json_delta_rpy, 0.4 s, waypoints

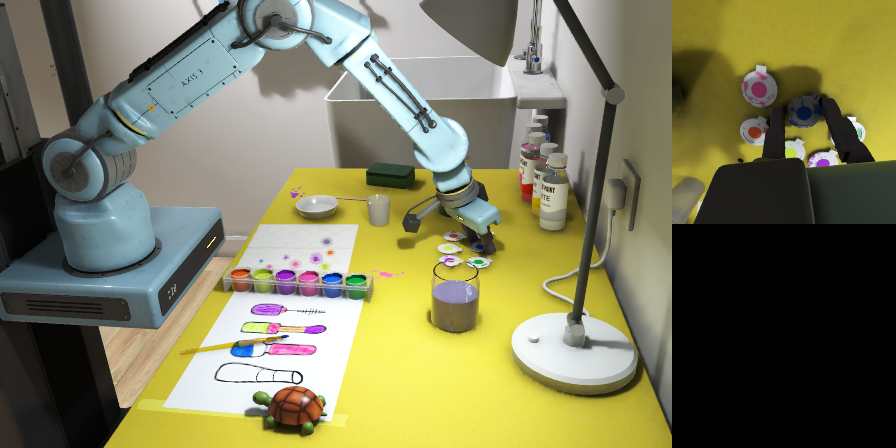R 675 128 15, 30 20 -93, 58 -82 0, 39. Camera 650 -877 510, -19 89 -42, 98 18 -6

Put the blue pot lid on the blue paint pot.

{"arm": {"position": {"x": -0.1, "y": -0.4, "z": 0.4}, "rotation": {"roll": 0.0, "pitch": 0.0, "yaw": -0.1}, "grip": 0.41}}
